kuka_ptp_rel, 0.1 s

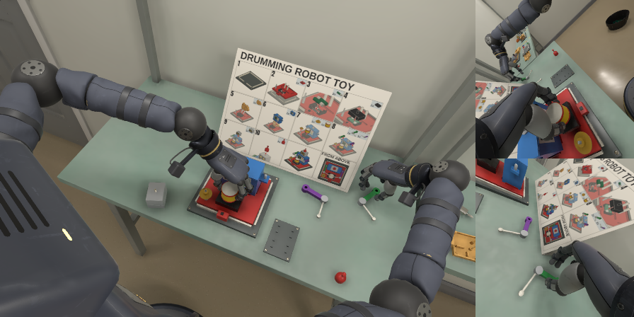R joints 62 43 -37 47 87 -82 -66, 644 -402 848, 1 0 -100, 52 85 1, 28, tips 15 25 125, 24 68 126, 7 68 125, -10 40 66, -21 40 59. L joints 96 24 -104 102 101 -41 -17, 459 -54 883, 4 0 -100, -2 100 0, 36, tips 15 -20 124, 23 -71 125, 6 -71 125, -10 -42 56, -22 -42 51. Torso joints 616. Base. Camera 65 -207 1591, 56 20 -80, 40 -92 5

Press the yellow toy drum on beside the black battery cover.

R: PTP_REL {A1 -0.01, A2 0.01, A3 0.00, A4 0.05, A5 0.00, A6 0.00, A7 0.03}
R: GRIP(27.6)
L: PTP_REL {A1 -0.25, A2 -0.07, A3 -0.10, A4 -0.14, A5 -0.20, A6 0.15, A7 -0.06}
L: GRIP(21.2)
